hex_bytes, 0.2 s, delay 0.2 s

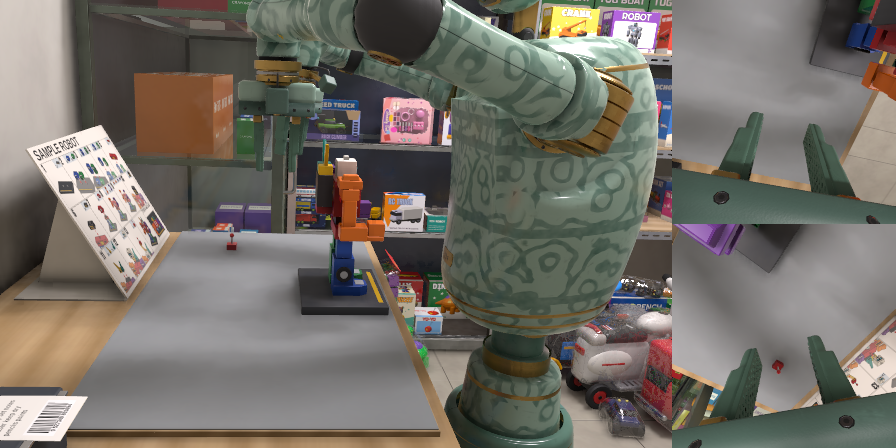R -84 154 1157, -11 99 -2, -57 -8 -82, 42. L -85 144 907, 0 100 0, 100 0 9, 38. Base. Camera 416, 1 25 97, 100 -5 0

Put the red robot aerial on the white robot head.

5CD7FDA2B84B82EAAB9D8800800800800800800A8B800800800
